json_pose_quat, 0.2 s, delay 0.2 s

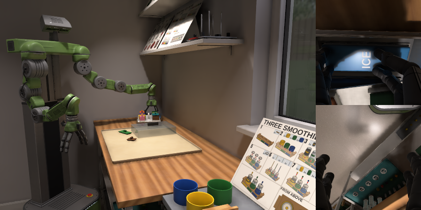R 399 -228 38, 0 0 -100, 0 100 0, 126, tips 18 -74 147, 18 74 147, -18 74 147, -18 -74 147. L 391 708 36, 1 1 -100, 93 36 1, 73, tips 18 16 146, 18 -73 147, -18 -73 147, -18 15 146. Base. Camera 1421 -1184 480, -45 88 -16, 89 45 -1
{"right": {"position": [0.399, -0.228, 0.038], "rotation": [0.001, 0.000, -1.000, 0.000], "gripper": 0.126, "thumb": [0.018, -0.074, 0.147], "index": [0.018, 0.074, 0.147], "middle": [-0.018, 0.074, 0.147], "ring": [-0.018, -0.074, 0.147]}, "left": {"position": [0.391, 0.708, 0.036], "rotation": [0.002, 0.568, 0.823, 0.006], "gripper": 0.073, "thumb": [0.018, 0.016, 0.146], "index": [0.018, -0.073, 0.147], "middle": [-0.018, -0.073, 0.147], "ring": [-0.018, 0.015, 0.146]}, "base": [0.000, 0.000, 0.000]}

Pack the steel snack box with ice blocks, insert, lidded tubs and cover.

{"right": {"position": [0.400, -0.228, 0.037]}, "left": {"position": [0.391, 0.709, 0.049], "rotation": [0.004, 0.568, 0.823, 0.007], "gripper": 0.067, "index": [0.018, -0.064, 0.146], "middle": [-0.018, -0.066, 0.146]}}
